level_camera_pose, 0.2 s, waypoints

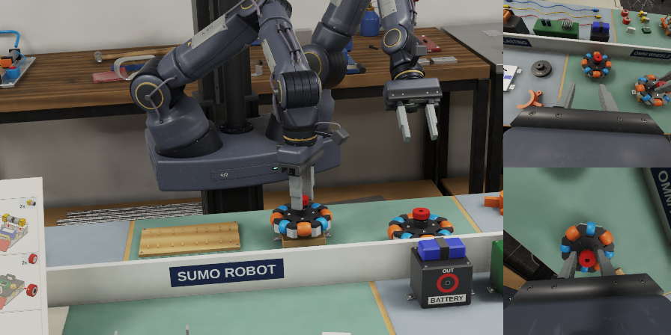R 65 631 1421, 0 100 0, -49 0 -87, 39. L 312 540 1509, 4 65 -76, -100 0 -6, 45. Base. Camera 717, -2 37 93, 100 5 0
R516658605500600500451500413039 L578635627504565424400500494045 B500500500

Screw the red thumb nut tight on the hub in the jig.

R516658605500600500457500410039
